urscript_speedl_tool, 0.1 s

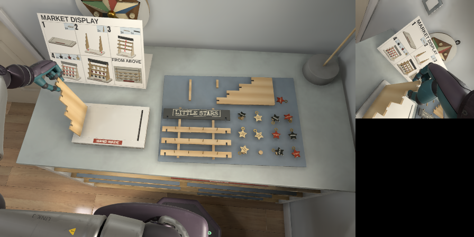R -444 748 451, 30 95 -5, 8 3 100, 14, tips 16 27 124, 15 67 126, 7 45 63, -10 43 56, -22 42 51. Base. Camera 988, -3 92 38, 100 4 0

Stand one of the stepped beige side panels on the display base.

speedl(in_tool([-0.043, 0.000, 0.029, 0.00, 0.00, 0.00]), a=5)
rq_move(255)
set_thumb([0.000, 0.000, 0.000])
set_index([0.000, 0.000, 0.000])
set_middle([0.000, 0.000, 0.000])
set_ring([0.000, 0.000, 0.000])
set_little([0.000, 0.000, 0.000])
set_base([0.000, 0.000, 0.00])
